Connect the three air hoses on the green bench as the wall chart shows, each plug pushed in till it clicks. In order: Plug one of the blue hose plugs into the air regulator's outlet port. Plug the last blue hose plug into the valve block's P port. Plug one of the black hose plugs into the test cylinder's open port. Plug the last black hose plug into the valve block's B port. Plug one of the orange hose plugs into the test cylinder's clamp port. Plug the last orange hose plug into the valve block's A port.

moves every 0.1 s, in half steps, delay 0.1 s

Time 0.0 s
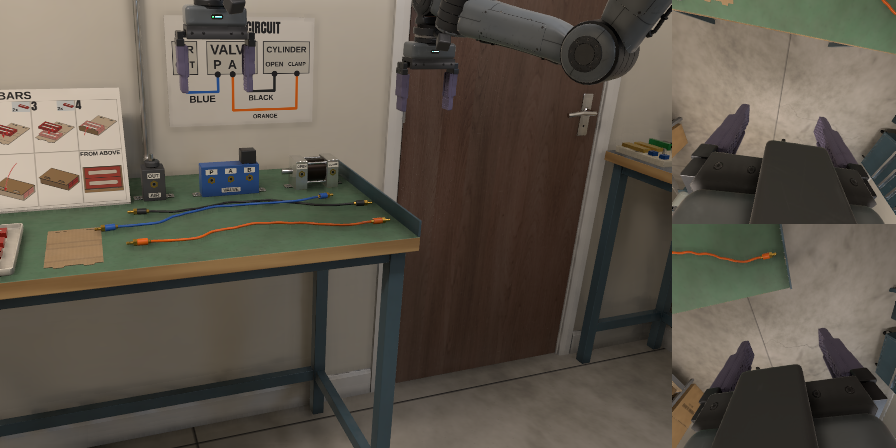C521 R546561583500600500594500533094e604523516 L451545519500600500594500533094e438421468

hold
B503501496
B511503485
B523505470
B534507456
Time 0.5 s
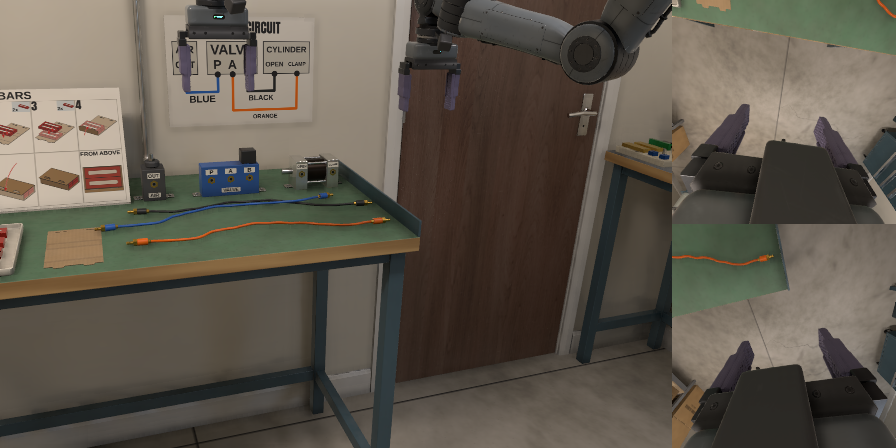C521 R548561586500600500595500530094e604523517 L451545525500600500595500530094e437421473

B543508445
B549509437
B554510431
B555510429
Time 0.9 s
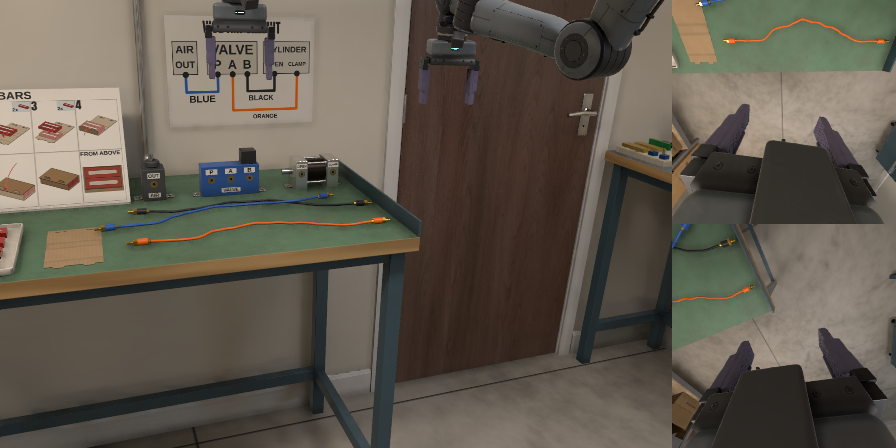C521 R563561606500600500599500513094e606523527 L456545564500600500599500513094e434421510

B554510430
B550509434
B544509442
B536507453
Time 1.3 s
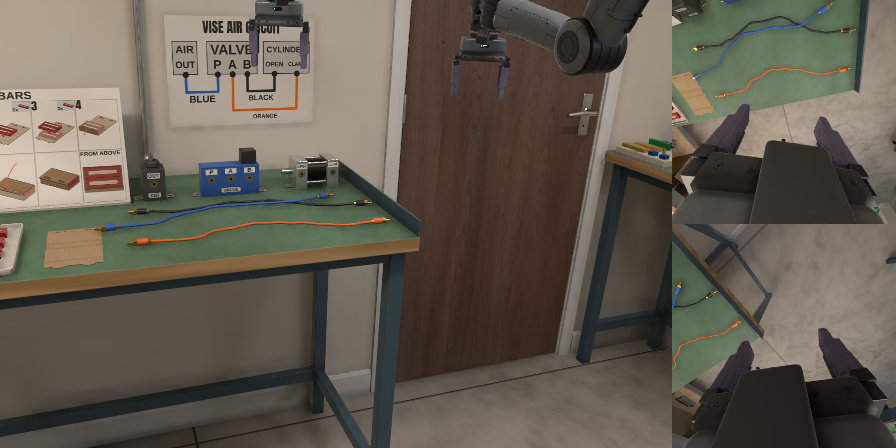C521 R584561627500600500600500492094e610523540 L471545607500600500600500492094e439421561

B527505465
B516503479
hold
hold
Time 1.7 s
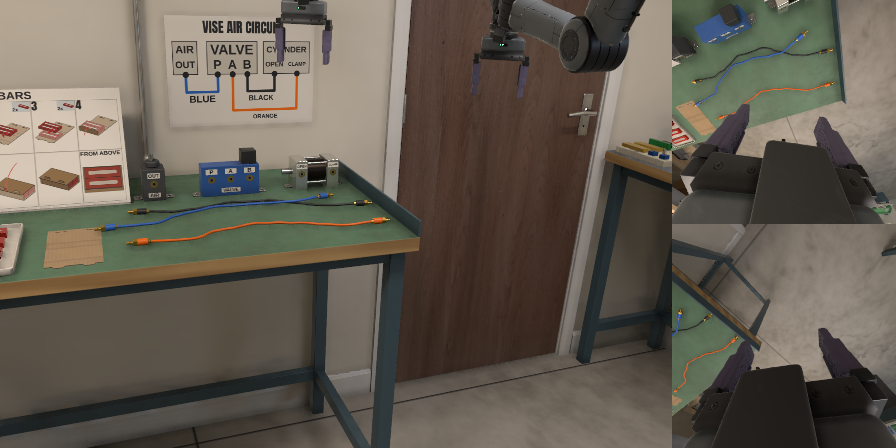C521 R596561635500600500598500483094e613523547 L481545626500600500598500483094e446421587

hold
hold
hold
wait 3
L499500504502500500500
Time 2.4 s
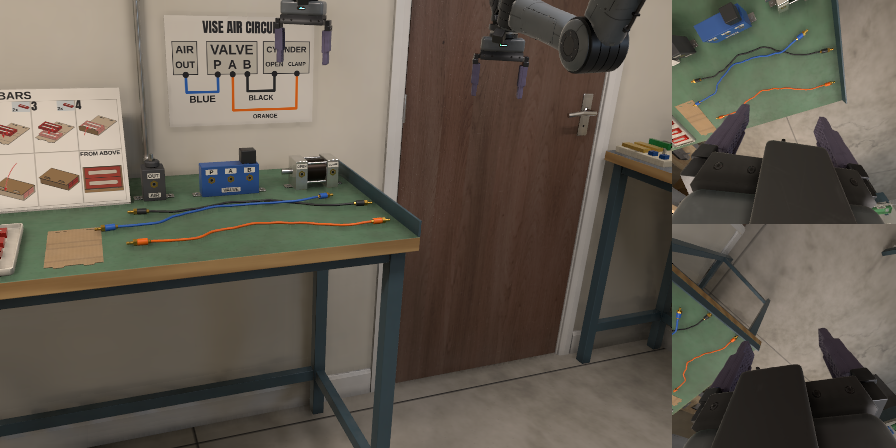C521 R595561634500600500599500483094e613523547 L481545625500600500599500483094e445421586

L495500507506500497500
L494500509508500497500
L492500514509500496500e477512484
L493498518511500494500e472516479
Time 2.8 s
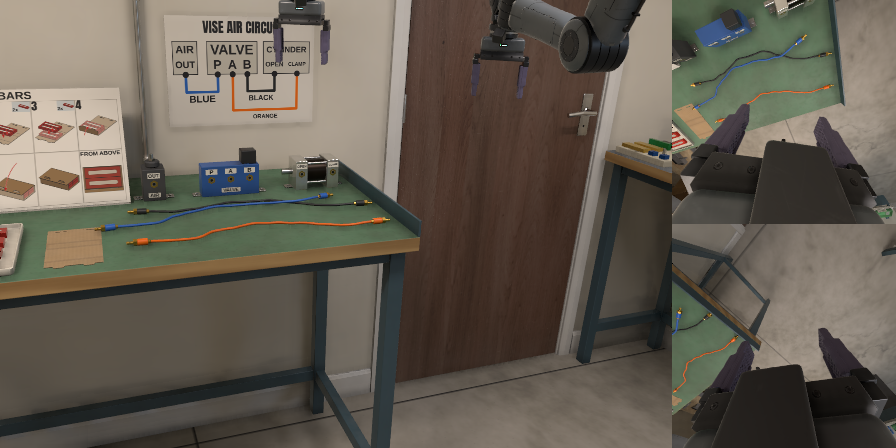C521 R595561634500600500599500483094e613523547 L480545626501600503599499483094e443422585

L489498518515500493500e469516473
L488498522517500495500e466518471
L484498525519498495500e464522468
L480496526521498494500e461528462
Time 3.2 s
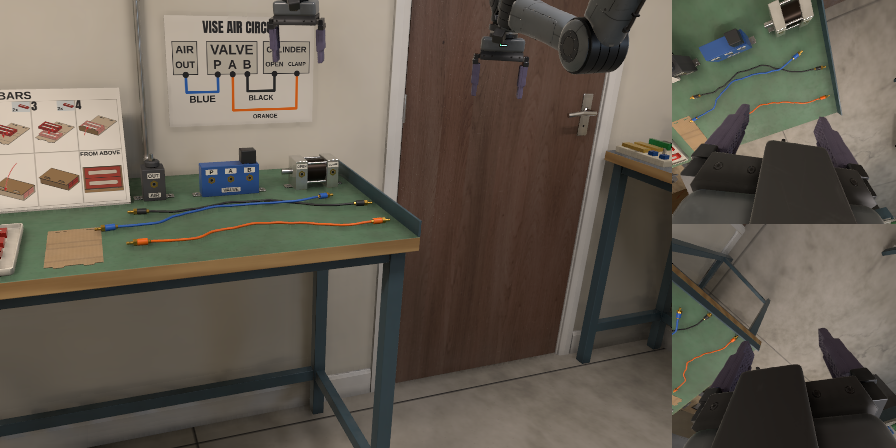C521 R595561634500600500599500483094e613523547 L478544630506599514598497483094e437425580

L478494526523498494500e457532455
L477494529524496496500e457536451
L473494529526494497500e461538450
L470492528528492497500e459546442
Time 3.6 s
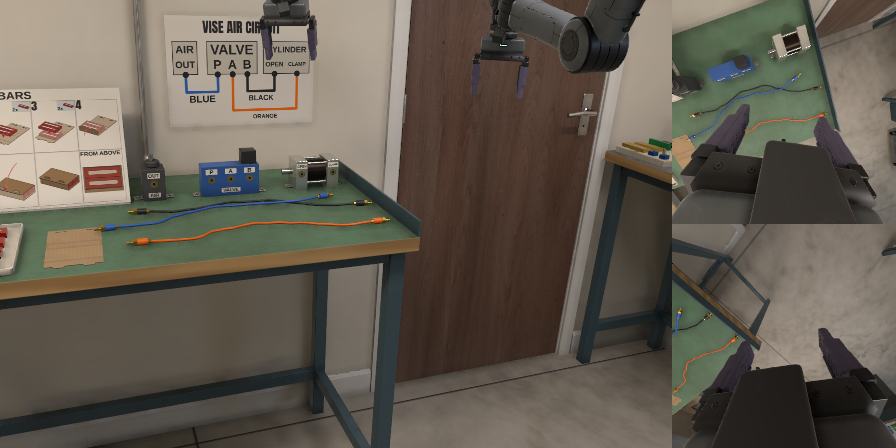C521 R595561634500600500599500483094e613523547 L473543636509595530599496484094e428432570

L466490526528490499500e460554438
L461490523527488501500
L459490522527486501500
L456492516527484503500
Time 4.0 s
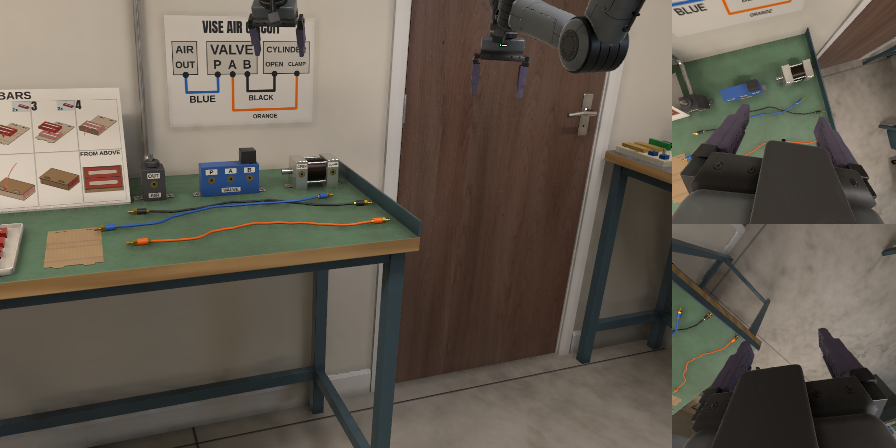C521 R595561634500600500599500483094e613523547 L466541642507586550600498491094e419443557

L453494510525482506500
L452496504523478506500
L451496499519476507500e495582428
L450500493518476507500e505586428
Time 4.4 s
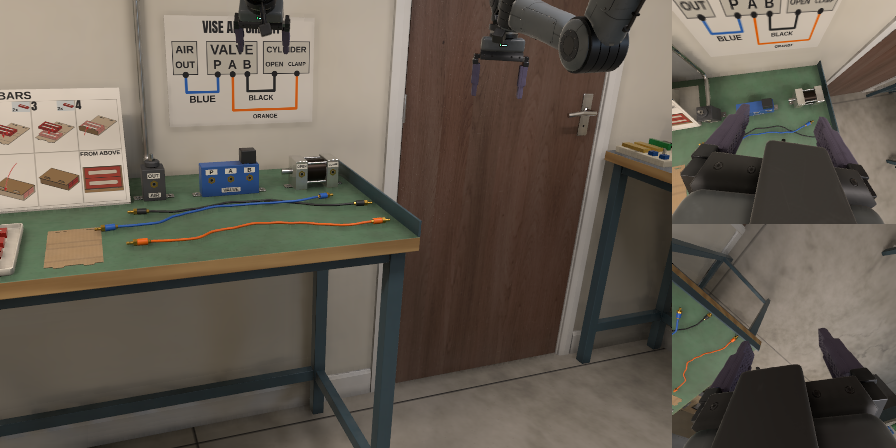C521 R595561634500600500599500483094e613523547 L455540645496575566600501505094e415458542

L453504488515474505500e514586432
L456506483511474506500e521584437
L464506482507476507500e532590441
L471510483505478505500e541592446
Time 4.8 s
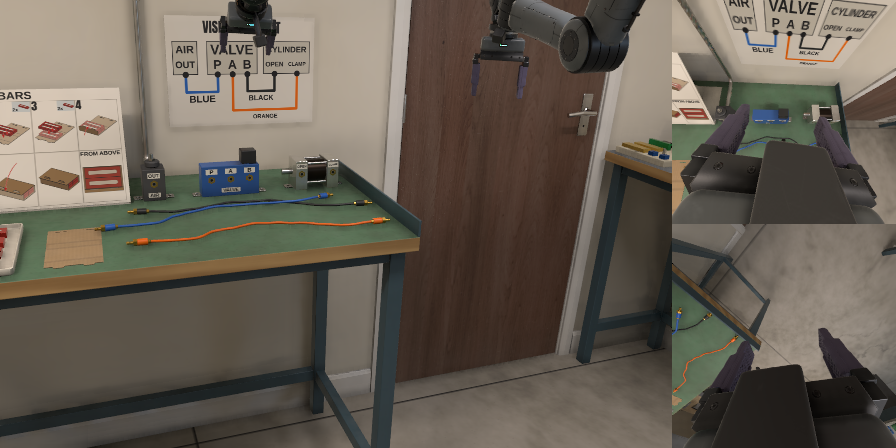C521 R595561634500600500599500483094e613523547 L445540642479568571597505524094e418477527

L477512484502480502500e546588453
L479512483500482502500e554586462
L486510488498486502500e563584468
L490510492498488500500e569582478
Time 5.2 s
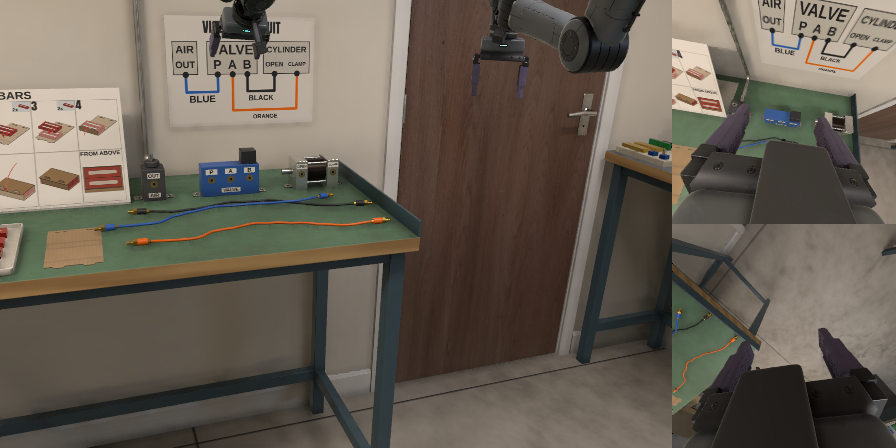C521 R595561634500600500599500483094e613523547 L439543638467566568592507538094e429497517

L493510493496490501500e573576485
L497510494494492501500e578570492
L502510498494494499500e580564502
L504512497493496497500e581558508
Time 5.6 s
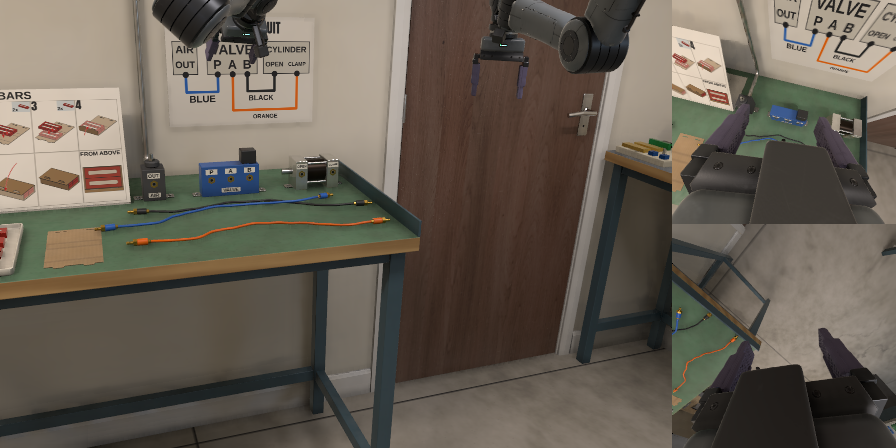C521 R595561634500600500599500483094e613523547 L438545637462568563589508545094e445514513

L508514497491498497500e581552512
L516516499491500495500e580544516
L520520500491502495500e578536519
L524520500489504494500e575530521
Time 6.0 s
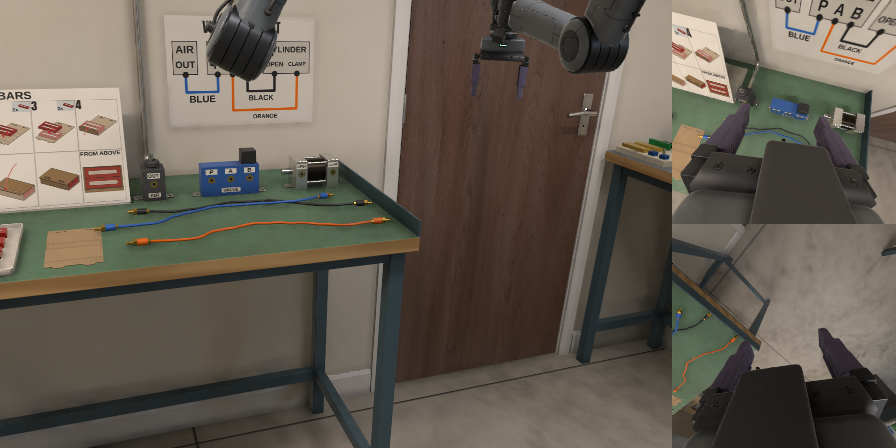C521 R595561634500600500599500483094e613523547 L440548636463573558589508546094e464526516

L530520499490506492500e571524522
L533518500493506493500e569520520
L536520500491508494500e564516519
L537518502492508491500e556510520
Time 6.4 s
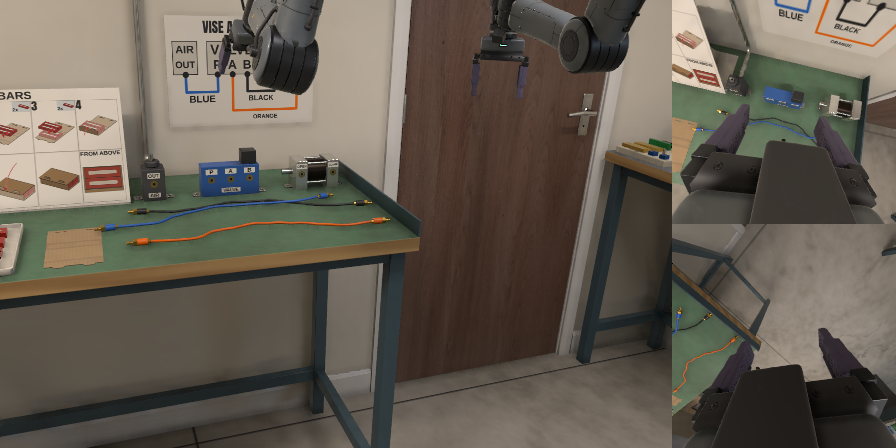C521 R595561634500600500599500483094e613523547 L446553636470578554591507541094e481532521

L533514502494508491500e552506517
L533514500495508493500e548504516
L531512501495506495500e541504513
L527510503497506494500e533502512
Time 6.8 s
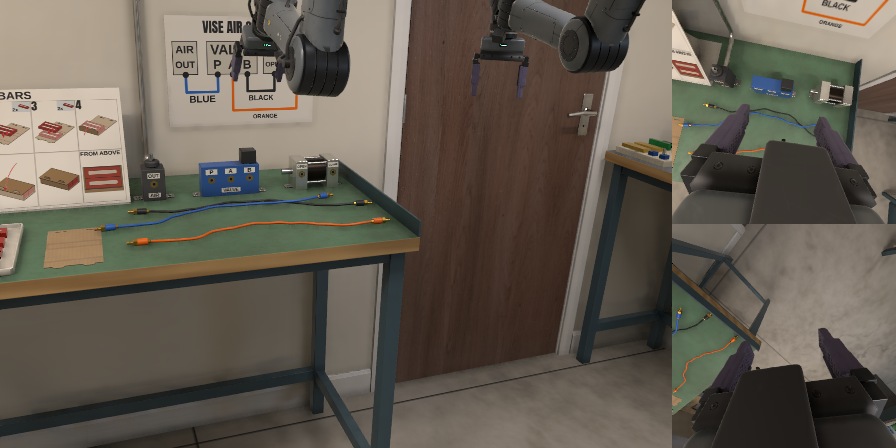C521 R595561634500600500599500483094e613523547 L454556636478583552594503535094e493534525

L523506502497506494500e524500510
L516504499497504496500e518500507
L510504500e513500504
L506502501e507500503
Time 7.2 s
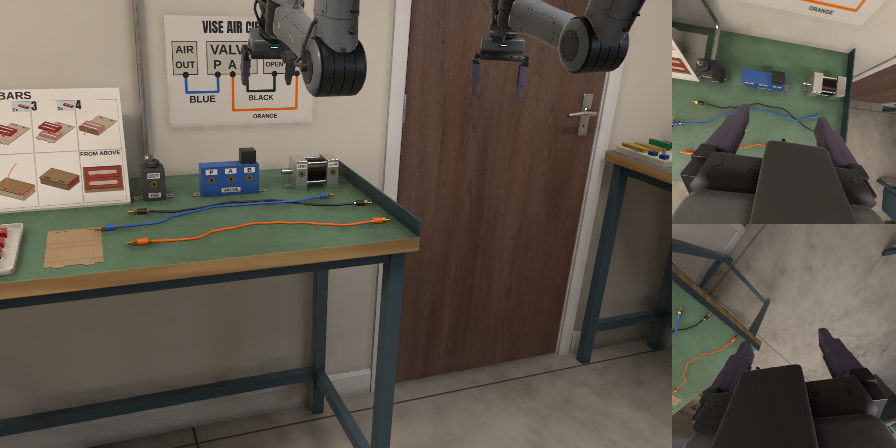C521 R595561634500600500599500483094e613523547 L459558637483585551595500531094e499534527

L502500502e500500502
Le498500500
hold
hold
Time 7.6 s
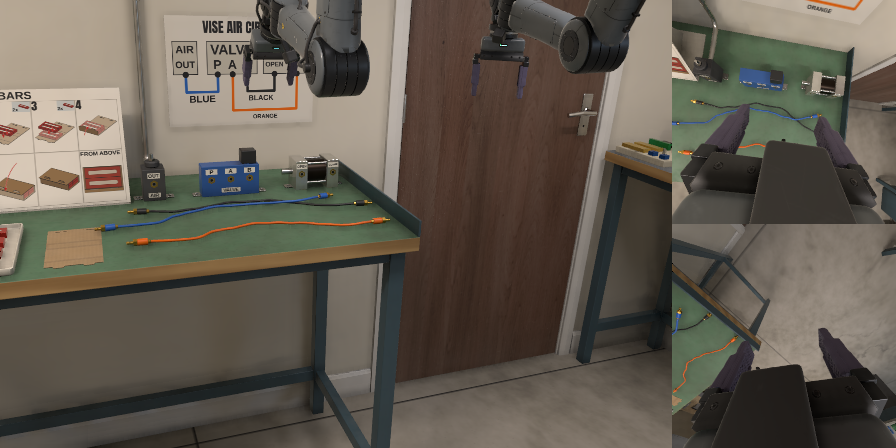C521 R595561634500600500599500483094e613523547 L460558637483585551595500531094e500534527

hold
hold
L500500498
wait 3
R500504500 L500502500
R500512500e500512500 L500512500e500512502
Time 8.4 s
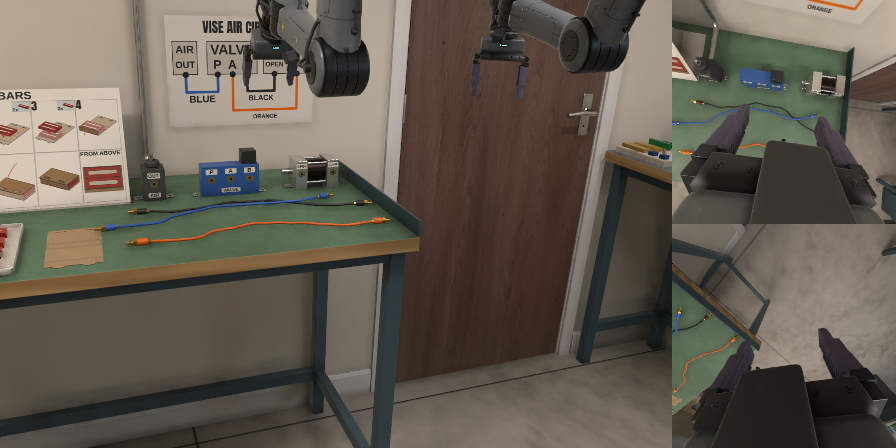C521 R595561634500600500599500483094e613523547 L460558637483585551595500531094e500534527

R500526500e500528500 L500526500e500528502
R500538498e500540500 L500540500e498540502
R500548500e500542498 L500548500e498542498
R500550500e500542498 L500550498e500542498
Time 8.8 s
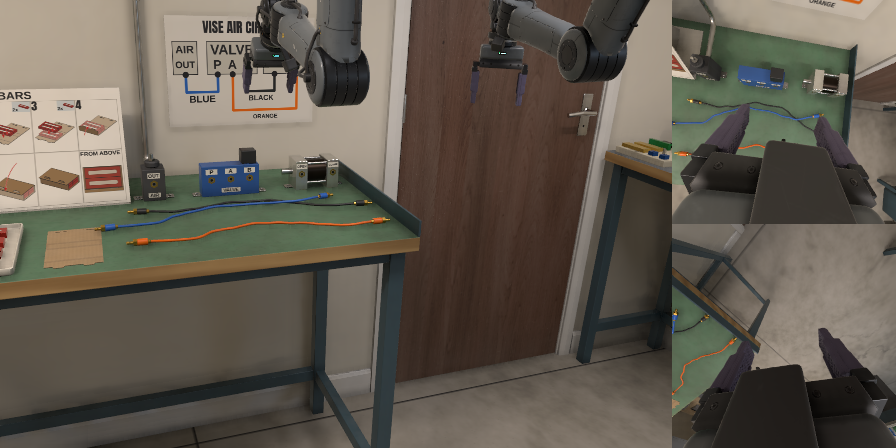C521 R595566634500600500599500483094e613528547 L460564637483585551595500531094e500539527

R500548500e500542498 L500548500e502542500
R500544500e500542500 L500542500e500542502
R500540500e500542500 L500538500e498542502
R500542500e500542500 L500542500e498542500
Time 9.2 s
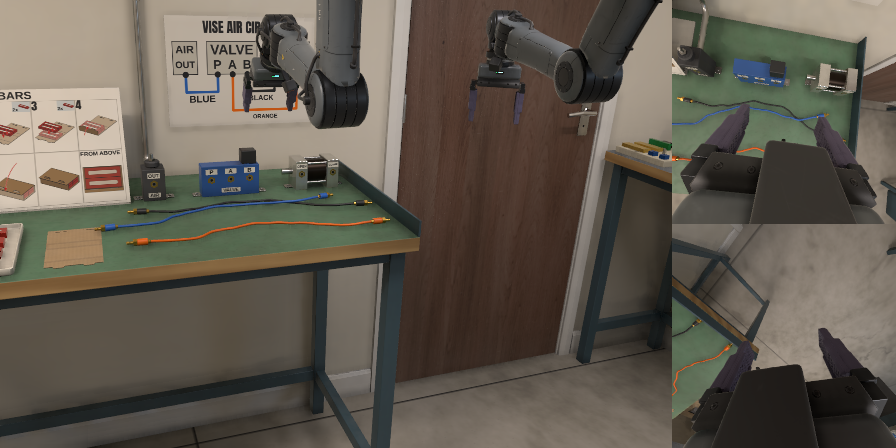C521 R595577634500600500599500483094e613537547 L460574637483585551595500531094e500549527

R500540500e500542500 L500542500e500542502
R500540500e500542500 L500540500e500542502
R500542500e500542500 L500542500e500542502
R500542500e500540500 L500542500e500542500
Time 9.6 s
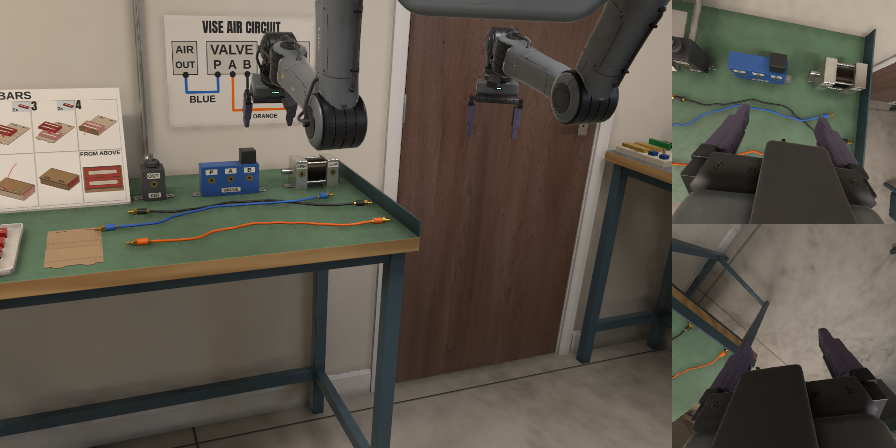C521 R595586634500600500599500483094e613547547 L460584637483585551595500531094e500558527

R500540500e500540500 L500540500e498540502
R500530500e500540502 L500530500e499540504
R500516500e500528502 L500516500e499530504
Le500512502
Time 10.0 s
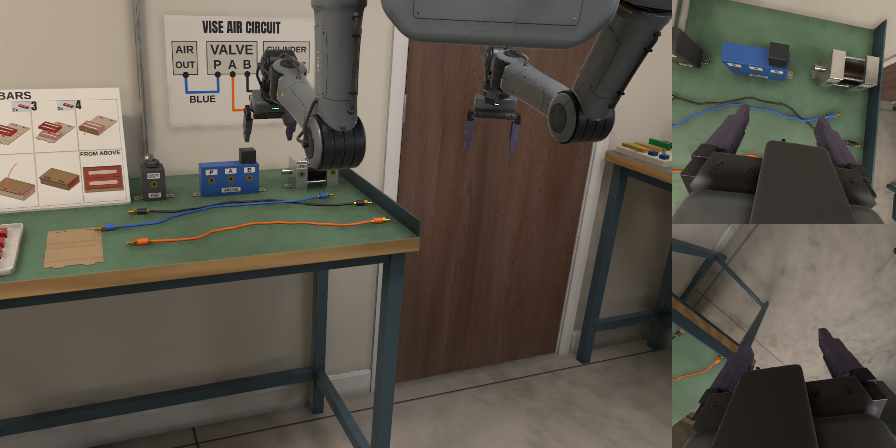C521 R595595634500600500599500483094e613556547 L460592637483585551595500531094e500567527

hold
hold
hold
R500502500
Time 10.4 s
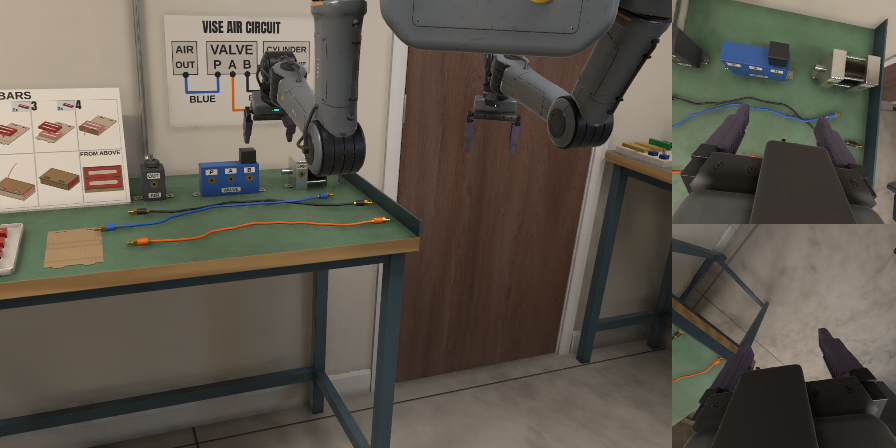C521 R595595634500600500599500483094e613557547 L460592637483585551595500531094e500568527

R500506500 L500506500
R500516500e500516500 L500518500e500516500
R500532500e500534500 L500532500e498534502
R500546498e500544500 L500544498e498544500
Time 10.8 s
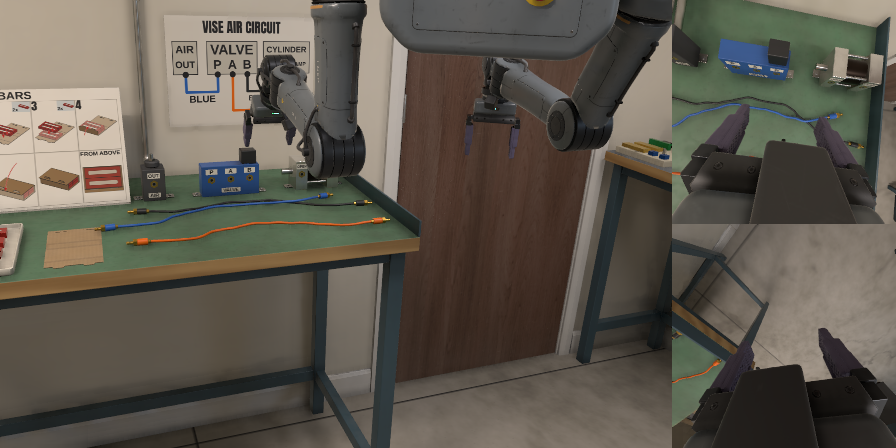C521 R595598634500600500599500483094e613558547 L460595637483585551595500531094e500570527

R500548500e500542500 L500546500e500542500
R500544500e500540500 L500544500e500540500
R500532500e500538502 L500534500e500540502
R500516500e500524502 L500518500e501526504
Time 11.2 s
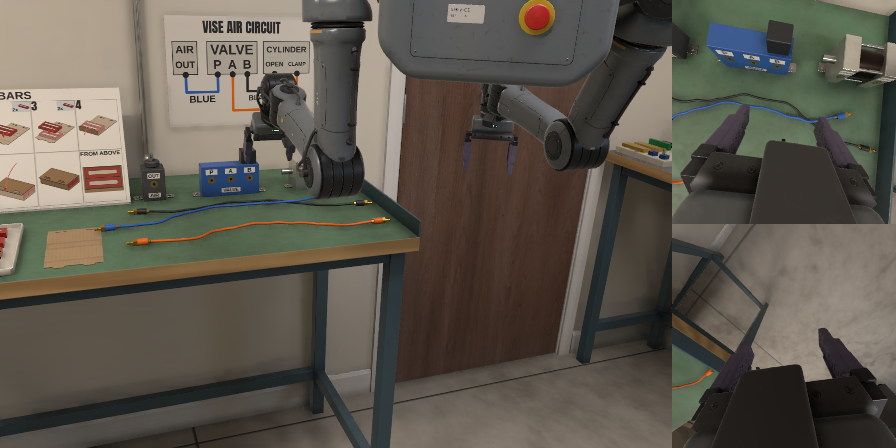C521 R595608634500600500599500483094e613568547 L460605637483585551595500531094e500579527

Le500508502
R500500502
hold
hold
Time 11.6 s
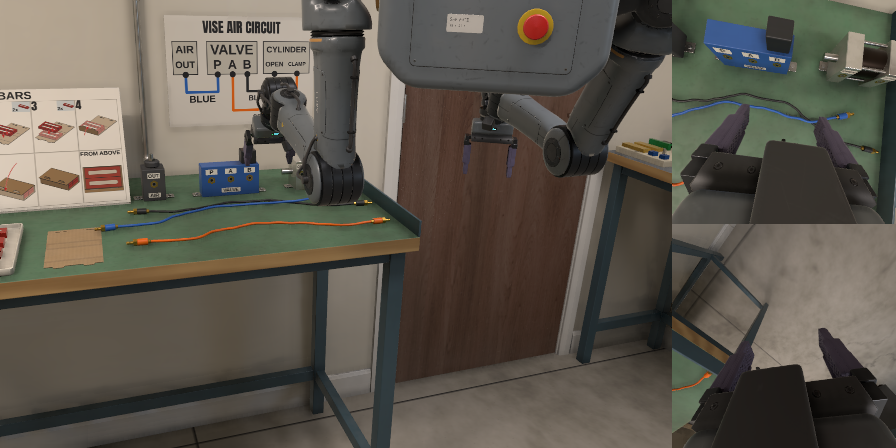C521 R595609634500600500599500483094e613571547 L460606637483585551595500531094e500582527

R502502487 L484500493500498500460
R505504473 L469502483498492500460
R510508455 L450506470496480499460
R515508445e509526446 L432508461495466497500
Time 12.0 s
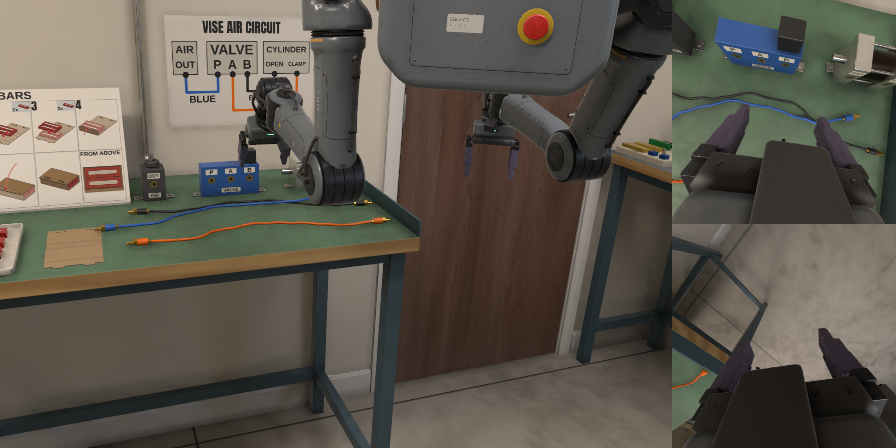C521 R596609630500600500599500483094e614572544 L455607634481585549593500536094e500582527

R517510434e503528435 L421510455493456497500
R518510428e506526430 L416514450491450495460
R517510426e507522428 L414514448493448495463
R519510425e507518428 L414514448493446493500
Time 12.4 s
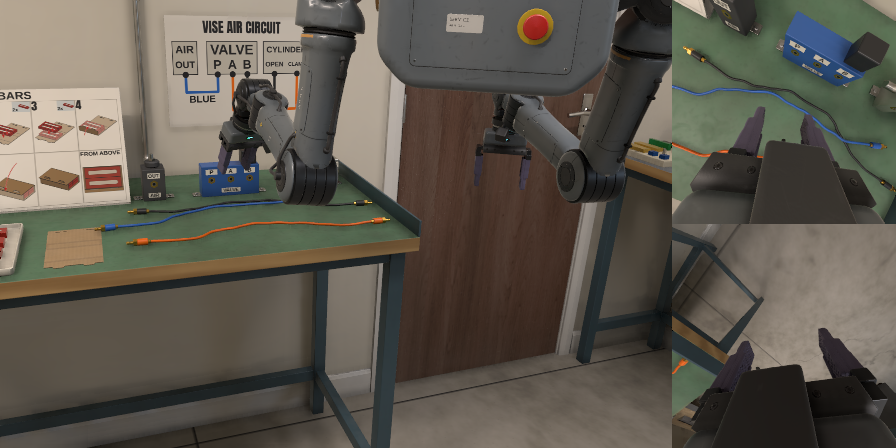C521 R600611615500600500599500483094e616578531 L438609624469588536576500565046e488582523

R519512425 L416516448493446493500
R517512426 L416516450492446491500
R517510426 L418518450494446489500
R519510425 L420516449496448489500
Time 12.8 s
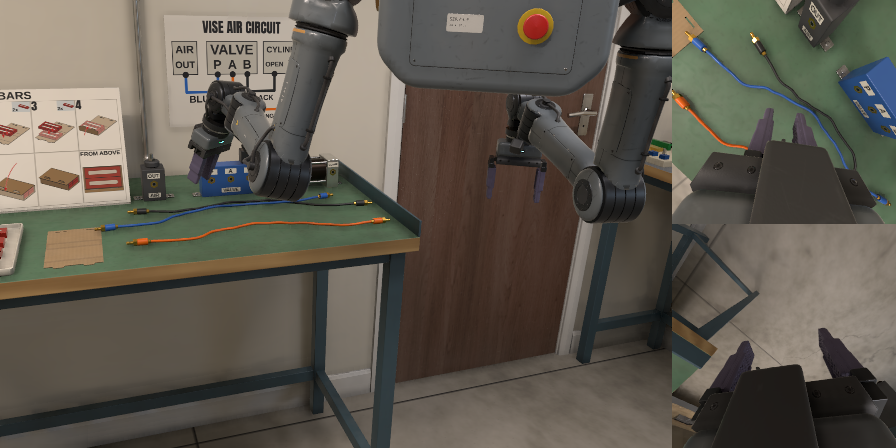C521 R604614599500600500599500483094e618582514 L419613613464592517544500590030e477579523

R519510425 L422518449496448487500
R517510426 L422520449495446485500
R518510428 L420520451497446482500
R517512426 L423520453501448482500
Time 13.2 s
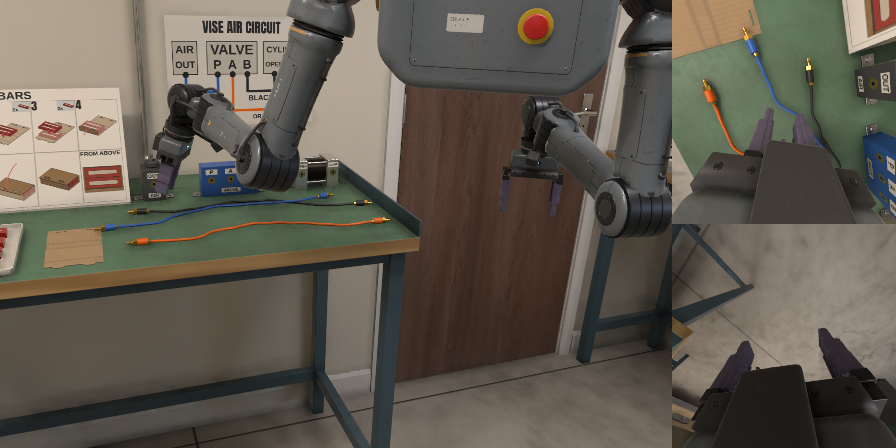C521 R608616582500600500599500483094e621582497 L401617601471596501504500600030e471577529

R519512424 L425522454503448481500
R520510427 L427522454503448483500
R517508436 L434522461503452485500
R513508447 L448520469506458487500
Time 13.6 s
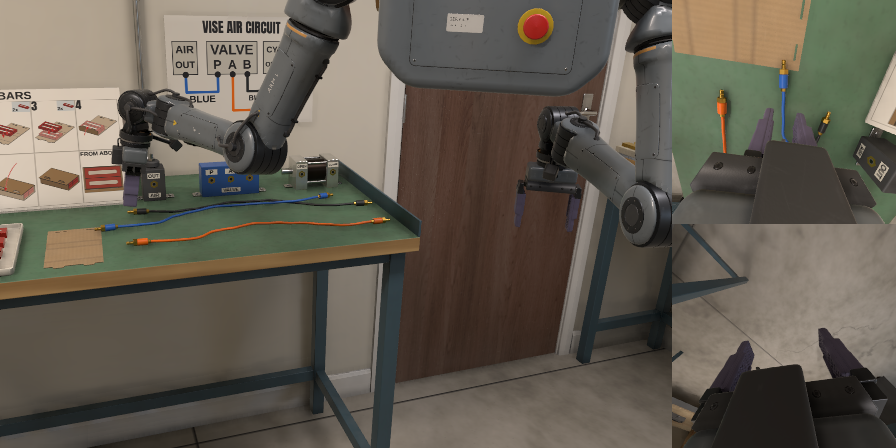C521 R612618566500600500599500483094e624578479 L385622591487599495465500593030e464574540

R509506462 L464516480505468491500
R508504474 L475514486503480495500
R504502487 L487508494502492498500
L498502498500498500500
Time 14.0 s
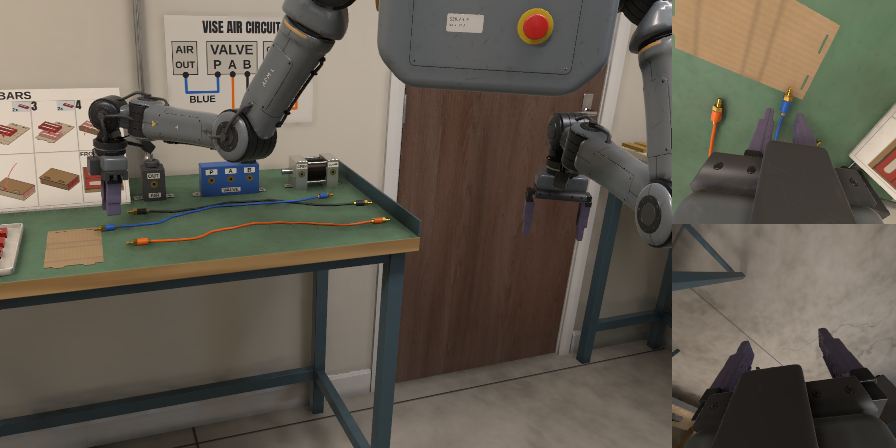C521 R614619558500600500599500483094e625574469 L378625587494600496446500584030e458569547

hold
L500500500
L498502500
L496514499500502500500
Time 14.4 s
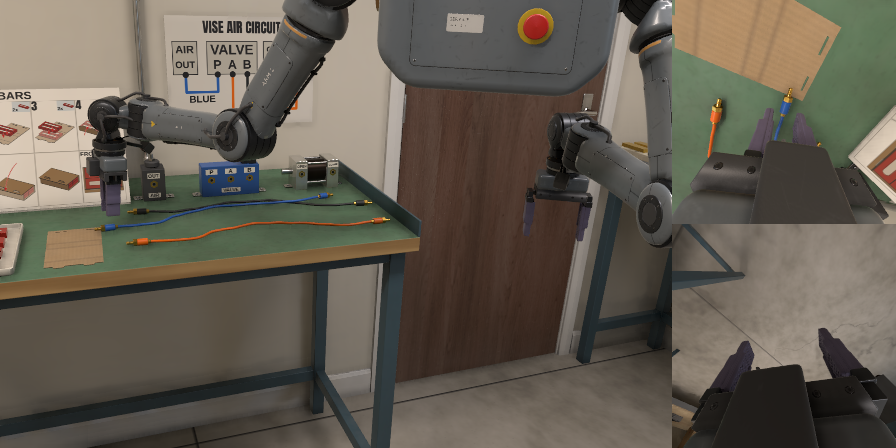C521 R614619558500600500599500483094e625574469 L377626587494600496446500584030e458569547

L496526499500506500500
L496534501500508500500
L496536501500508500500
L498530500
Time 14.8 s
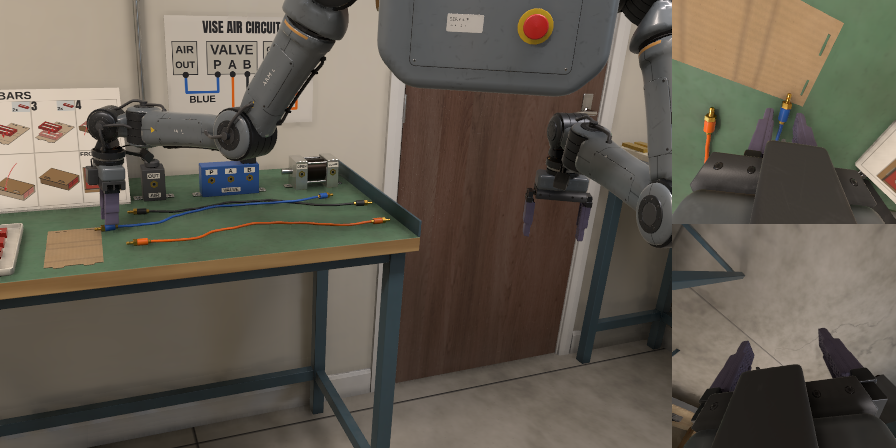C521 R614619558500600500599500483094e625574469 L377632587494600496449500586030e458569549

L498522500
L500512500
hold
hold
